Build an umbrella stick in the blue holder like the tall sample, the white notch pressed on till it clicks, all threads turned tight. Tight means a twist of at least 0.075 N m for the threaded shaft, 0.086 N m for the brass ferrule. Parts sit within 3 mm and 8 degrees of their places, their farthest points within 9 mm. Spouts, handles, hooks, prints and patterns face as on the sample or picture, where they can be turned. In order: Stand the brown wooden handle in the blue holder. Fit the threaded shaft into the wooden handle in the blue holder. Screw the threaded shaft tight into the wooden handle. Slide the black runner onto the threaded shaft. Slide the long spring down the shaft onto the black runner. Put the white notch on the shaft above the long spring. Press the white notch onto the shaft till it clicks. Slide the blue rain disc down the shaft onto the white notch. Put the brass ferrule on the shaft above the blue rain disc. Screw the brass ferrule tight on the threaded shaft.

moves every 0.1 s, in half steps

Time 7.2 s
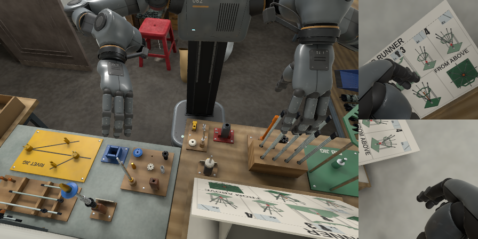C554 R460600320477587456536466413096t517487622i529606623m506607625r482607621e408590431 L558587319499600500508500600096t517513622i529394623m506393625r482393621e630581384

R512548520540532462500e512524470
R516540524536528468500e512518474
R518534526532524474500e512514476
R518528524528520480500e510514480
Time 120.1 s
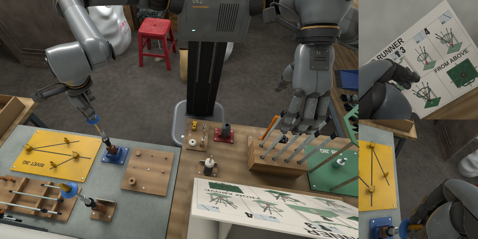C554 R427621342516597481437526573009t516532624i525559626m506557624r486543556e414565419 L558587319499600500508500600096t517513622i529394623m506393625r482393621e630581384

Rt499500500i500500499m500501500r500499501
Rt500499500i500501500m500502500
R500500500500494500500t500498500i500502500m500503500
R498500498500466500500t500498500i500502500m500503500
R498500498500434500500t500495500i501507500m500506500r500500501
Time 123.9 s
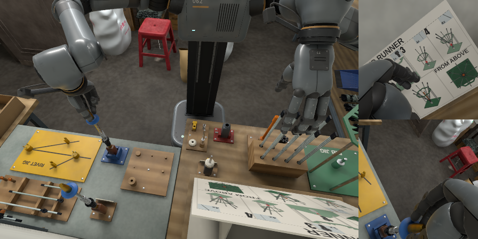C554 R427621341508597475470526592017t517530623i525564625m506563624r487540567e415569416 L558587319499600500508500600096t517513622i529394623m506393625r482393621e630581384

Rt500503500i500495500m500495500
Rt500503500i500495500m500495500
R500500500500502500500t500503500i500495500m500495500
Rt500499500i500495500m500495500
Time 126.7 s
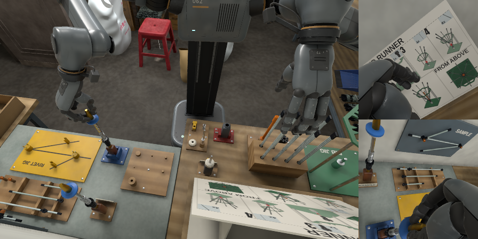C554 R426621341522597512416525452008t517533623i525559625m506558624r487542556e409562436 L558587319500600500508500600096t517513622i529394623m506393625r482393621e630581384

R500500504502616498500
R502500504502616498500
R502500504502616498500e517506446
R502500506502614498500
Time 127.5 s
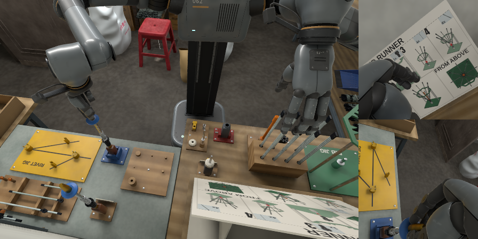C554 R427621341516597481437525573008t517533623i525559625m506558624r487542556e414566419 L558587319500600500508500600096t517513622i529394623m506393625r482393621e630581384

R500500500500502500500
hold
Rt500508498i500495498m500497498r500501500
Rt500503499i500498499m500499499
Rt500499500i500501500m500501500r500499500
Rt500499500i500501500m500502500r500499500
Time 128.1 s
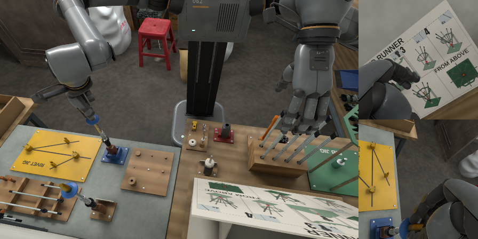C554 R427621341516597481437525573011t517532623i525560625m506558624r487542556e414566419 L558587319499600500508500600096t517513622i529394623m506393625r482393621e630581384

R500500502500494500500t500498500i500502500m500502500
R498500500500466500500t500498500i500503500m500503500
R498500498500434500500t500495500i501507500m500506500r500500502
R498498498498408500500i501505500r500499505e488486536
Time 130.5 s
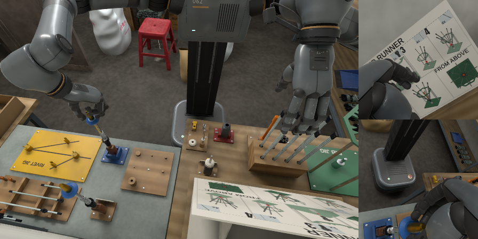C554 R427621341481597482573526564022t517527623i525566625m506566625r487540566e414569418 L558587319500600500508500600096t517513622i529394623m506393625r482393621e630581384

R496500506500384504500
R496500504500384504500
R496500502500388504500e504498494
R494500502500400502500
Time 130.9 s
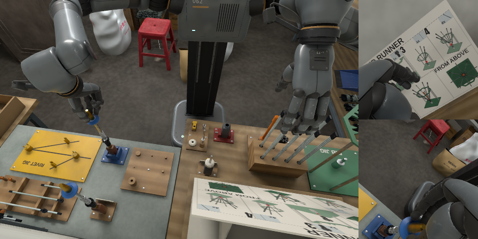C554 R427621341500597474499526597022t517527623i525566625m506566625r487540566e415569415 L558587319500600500508500600096t517513622i529394623m506393625r482393621e630581384

R496500502500418502500
R498500500500452502500
hold
R500500500500498500500
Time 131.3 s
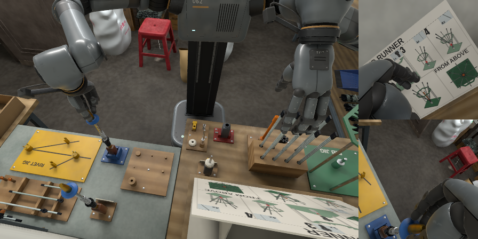C554 R427621342508597476470526592022t517527623i525566625m506566625r487540566e415569416 L558587319499600500508500600096t517513622i529394623m506393625r482393621e630581384

hold
Rt500502501i500497500m500496500
Rt500504501i500495500m500494500
R502500500500502500500t500504500
Rt500506500i500495500m500494500
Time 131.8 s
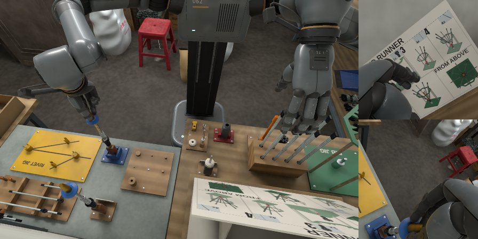C554 R427621342507597476471526592014t517531624i525562625m506561625r487540566e415569416 L558587319499600500508500600096t517513622i529394623m506393625r482393621e630581384

Rt500506500i500495500m500495500
Rt500505500
Rt501510496i500495498m500495497
Rt503527488i499486494m500488493r500501498
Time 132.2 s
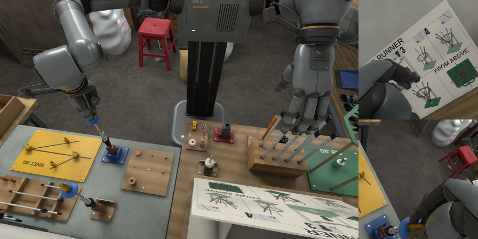C554 R427621342507597476471526592008t517534624i525560625m506557624r487540566e415569416 L558587319499600500508500600096t517513622i529394623m506393625r482393621e630581384

R500502500500506500500t505533483i499483492m500485491r500500497
R502500500500528500500t503526489i499486494m500489494
R504500500500556500500t503520492i499489496m500491496r500500497
R504500500498582500500r500500497
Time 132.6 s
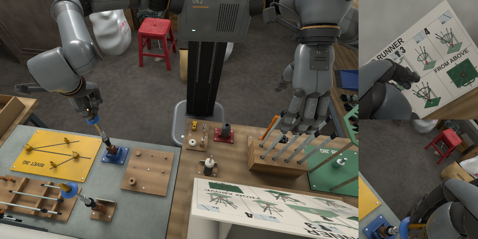C554 R428621342499597475500525597007t517535623i525559624m506557624r487540563e415570415 L558587319499600500508500600096t517513622i529394623m506393625r482393621e630581384

R502498498498598498500i499490496e500492502
R502498498500604498500i499489496r500500497
R502498498500606498500t503523491i499488496m500490495
R502498498500606500500t503525489i499486495m500489494r500501497
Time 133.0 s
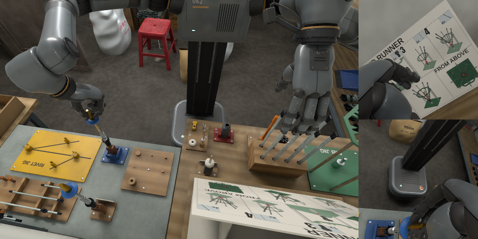C554 R428621341481597482569526568007t517535623i525560624m506557624r487540559e415569416 L558587319499600500508500600096t517513622i529394623m506393625r482393621e630581384

R502498496500604500500t504526488i499485494
R500498496498604500500t504526489r500501498e486482536
R500498496498606500500t504525489i499486494r500501499
R498496498498606498500
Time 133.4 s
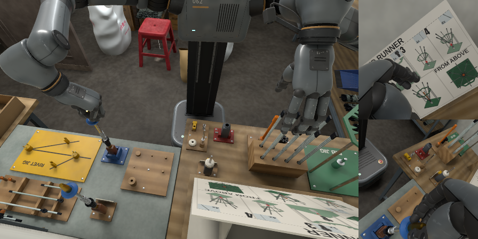C554 R428621341474596501596526497006t517535623i525559624m506557624r487542557e412567423 L558587319499600500508500600096t517513622i529394623m506393625r482393621e630581384

R498496498500606498500
R496498498500604500500t504526489m500488494r500501499
R496498498500604500500
R496498498500606500500t504527488i499485494
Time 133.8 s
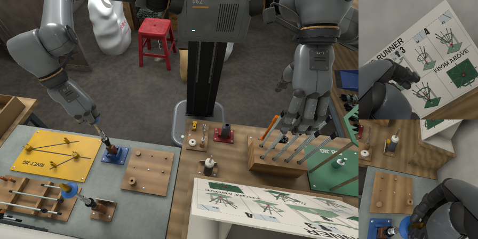C554 R427621341483597520565526429006t517535623i525559624m506557624r486543556e409564433 L558587319499600500508500600096t517513622i529394623m506393625r482393621e630581384

R496498500500606500500
R496500502500604500500
R498500502500606500500
R498500502500606500500
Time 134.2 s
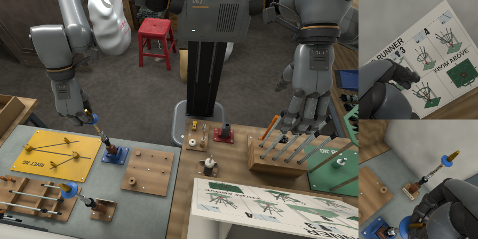C554 R427621341501597526494526404006t516535623i525559624m506557624r486543556e408562440 L558587319500600500508500600096t517513622i529394623m506393625r482393621e630581384

R498500502502604498500e502492498
R498500502502592498500
R498498502500576500500
R498498504500568500500
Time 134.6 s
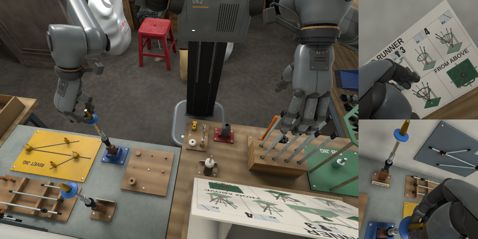C554 R426621341516597519436525427006t515535623i525559624m506557624r486543556e409561439 L558587319500600500508500600096t517513622i529394623m506393625r482393621e630581384

R500500504502562498500t506526489
R500500502502558498500
R502500502500556498500
R502500502500554498500
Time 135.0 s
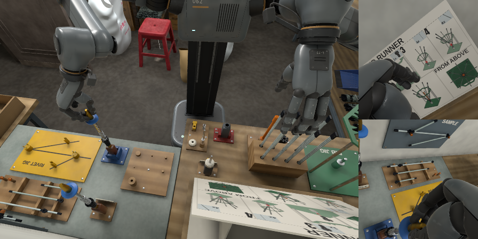C554 R427621341523597510411525461006t515535623i525559624m506557624r486543556e409563434 L558587319500600500508500600096t517513622i529394623m506393625r482393621e630581384

R500500502502552498500
R500500502502550498500
R502500502500546498500
R502500502500542498500t507525489i499487495m500488494
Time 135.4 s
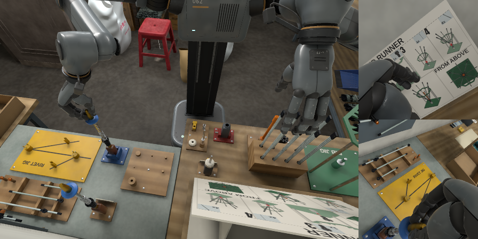C554 R427621341525597501403525496007t515535623i525559624m506557624r486543556e410564430 L558587319500600500508500600096t517513622i529394623m506393625r482393621e630581384

R502500502500540498500
R500500502500538498500
R500500502500536498500
R500500502500534498500
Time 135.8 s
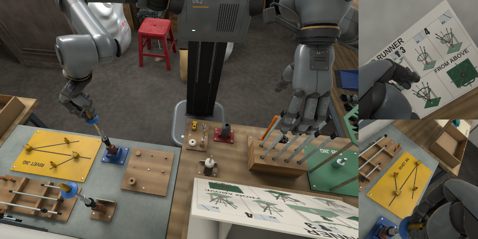C554 R427621341524597494406525523007t515535623i525559624m506557624r486543556e411565426 L558587319500600500508500600096t517513622i529394623m506393625r482393621e630581384

R502500502500532498500
R502500502500522498500
R500500500500514500500
R500498500500510500500t507526489
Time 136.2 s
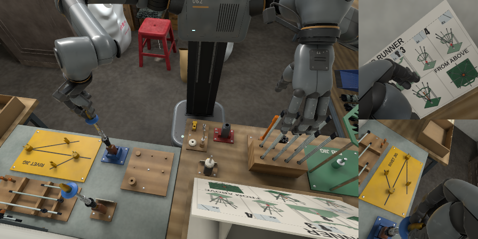C554 R427621341523597490410525537007t516535623i525559624m506557624r486543556e412565424 L558587319499600500508500600096t517513622i529394623m506393625r482393621e630581384

R502500500500508498500
R502500500500510498500
R502498502500510498500e502494498
R500498502500516500500
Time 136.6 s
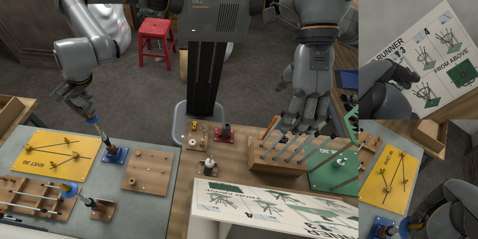C554 R427621342522597489413525543007t516535623i525559624m506557624r486543556e412565423 L558587319500600500508500600096t517513622i529394623m506393625r482393621e630581384

R500500500500522500500
R502500500500522498500
R502500502498520498500
R500500502498518498500
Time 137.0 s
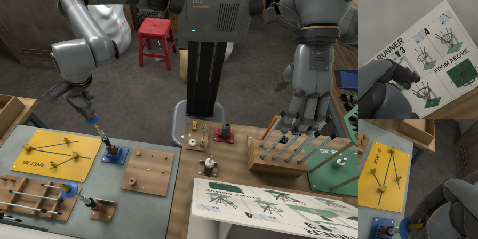C554 R427621342520597485421525556007t515535623i525559624m506557624r486543556e413565421 L558587319499600500508500600096t517513622i529394623m506393625r482393621e630581384

R500498502500518498500t508526489i499486495
R502498500500512500500
R502498500500508500500
R500500500500506498500
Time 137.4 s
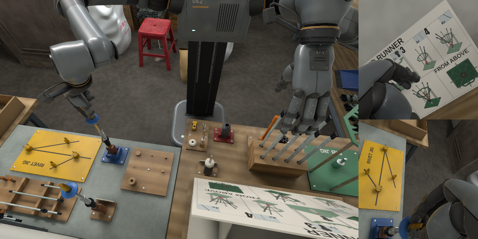C554 R427621342519597484426525563007t516535623i525559624m506557624r486543556e413565420 L558587319500600500508500600096t517513622i529394623m506393625r482393621e630581384

R500500500498506498500t508525489
R500498500498506500500i499487495m500489495
R500498502500504500500t508524490
R500500500500504498500
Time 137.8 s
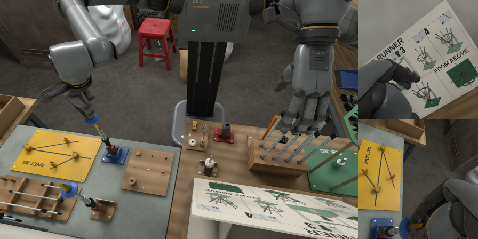C554 R427621342518597483428525565007t516535623i525559624m506557624r486543556e414565420 L558587319500600500508500600096t517513622i529394623m506393625r482393621e630581384

R502500500500506498500
hold
R502498500498504500500
R500498500498506500500
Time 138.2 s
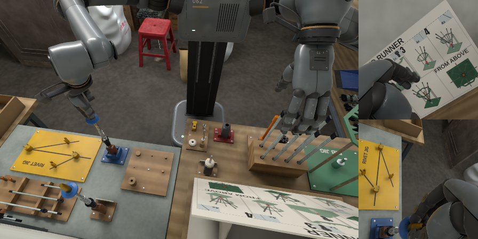C554 R427621341518597482430525567007t516535623i525559624m506557624r486543556e414565420 L558587319500600500508500600096t517513622i529394623m506393625r482393621e630581384

R500500500500506498500
R502500502500506498500
R502500502500510500500
R500500500500510500500
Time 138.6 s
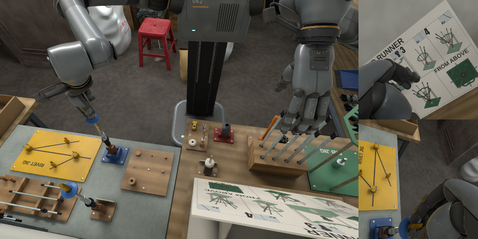C554 R427621342516597482434525571007t516535623i525559624m506557624r486543556e414566419 L558587319499600500508500600096t517513622i529394623m506393625r482393621e630581384

R500498500500510498500
hold
hold
Rt508523491m500490495
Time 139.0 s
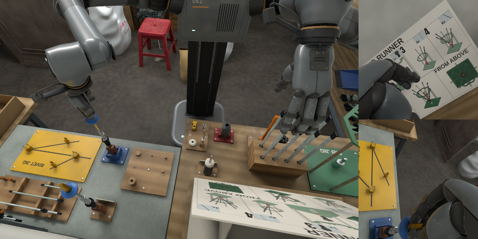C554 R427621341516597481436525573007t516535623i525559624m506557624r486543556e414566419 L558587319500600500508500600096t517513622i529394623m506393625r482393621e630581384

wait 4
Ri499488495
hold
hold
Rt504512496i499494498m500495498
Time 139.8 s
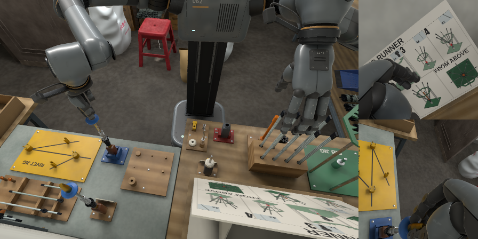C554 R427621341516597481436525573007t516535623i525559624m506557624r486543556e414566419 L558587319500600500508500600096t517513622i529394623m506393625r482393621e630581384

R500498500498500500500t499500500i500500501m500499500
Rt500499500i500501500m500501500
Rt500498500i500501500m500502500
Rt501498500i500502500m500503500
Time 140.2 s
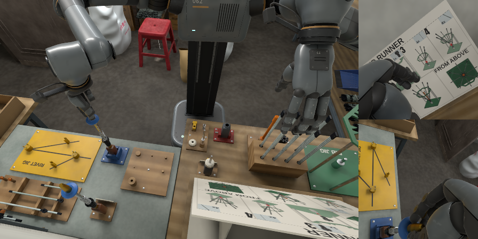C554 R427620341516597480436526573011t516532623i525561625m506559625r486543556e414566419 L558587319499600500508500600096t517513622i529394623m506393625r482393621e630581384

R500498502500496500500t501498500i500502500m500503500
R500498502500480500500t501493500i501508500m500509500r500499504
R500500502500462500500i501507500r500499505
R500500500500438500500i500505500r500500506
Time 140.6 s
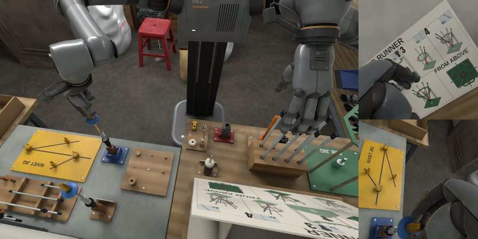C554 R427620342520597485422526557025t517526623i525568625m506567625r487542560e413565421 L558587319499600500508500600096t517513622i529394623m506393625r482393621e630581384

R498500500500420500500m500503500r500499506e490490530
R498500498500412500500r500499505
R498498498498414502500
R498500498498428502500r500499502
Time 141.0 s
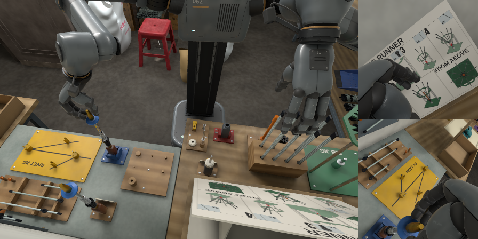C554 R427620342525597500403525500027t517525623i525569625m506569625r487541566e411564428 L558587319499600500508500600096t517513622i529394623m506393625r482393621e630581384

R498500498500448500500
R500498500500472500500
R500500500
R500500500
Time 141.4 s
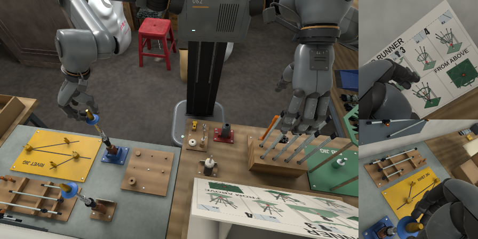C554 R427620342525597505405525482027t517525623i525569625m506569625r487540566e410564431 L558587319499600500508500600096t517513622i529394623m506393625r482393621e630581384

hold
Rt500502500i500497500m500497500
R500504500t500505500i499494500m500495500
R500506500500502500500m500495500
R500506500t500504500i499494500m500495500
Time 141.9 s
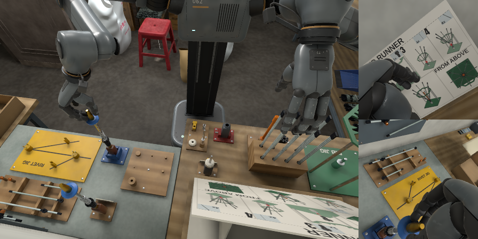C554 R427621342525597504405525483018t517529623i525563625m506564625r487540566e410564431 L558587319499600500508500600096t517513622i529394623m506393625r482393621e630581384

R500502500t500503500i499494500m500495500
Rt500503500i499494500m500495500
Rt500504500i500498500m500495500
Rt500499500m500495500
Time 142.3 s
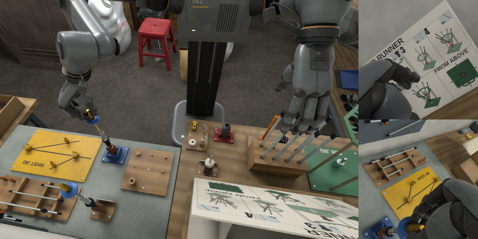C554 R427621342525597504405525483012t517531624i525560626m506558625r487540566e410564431 L558587319499600500508500600096t517513622i529394623m506393625r482393621e630581384

Ri500500499m500495500
Rm500495500
R500500500500502500500t501509498i500494498m500497498
Rt503525491i499486495m500491494r500501498
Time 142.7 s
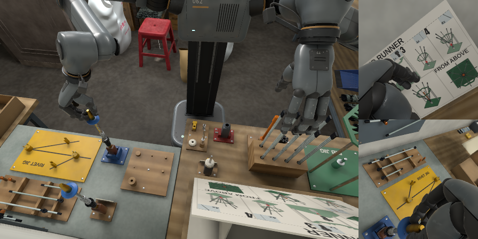C554 R427621342525597504405525484008t517531623i525559625m506553624r487540566e410564431 L558587319499600500508500600096t517513622i529394623m506393625r482393621e630581384

Rt505539482i498479491m500485490r500500497
R500498500500508500500t506541478i498476489m500484490
R502498502500516500500t507538479i498474488m500491495r500500497
R502498502500526498500t508538479i498471486m500495498r500500497
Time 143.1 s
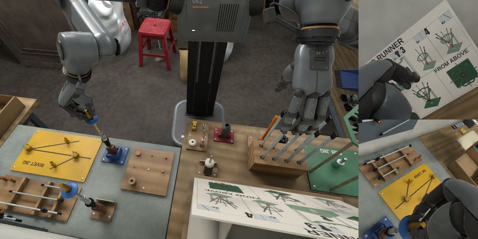C554 R427621342525597502403525492000t515537622i525561625m506544619r487540563e410564430 L558587319500600500508500600096t517513622i529394623m506393625r482393621e630581384

R502498502500536498500i497469485
R502498502502540498500r500500497
R502498502502538498500
R502498502500532498500t510536481i498470486m500491494r500501497e506494486
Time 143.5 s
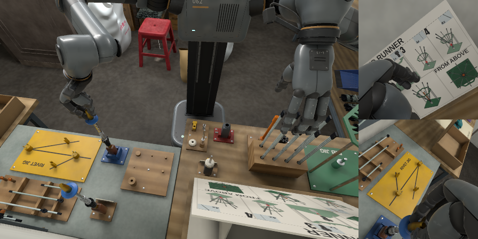C554 R427621342525597494405525520000t513537622i525560625m506544620r487540560e411565427 L558587319500600500508500600096t517513622i529394623m506393625r482393621e630581384

R502498502500524498500
R502498502502516500500t512536480m500490493r500501498
R502498502502510500500
R502498502500508498500
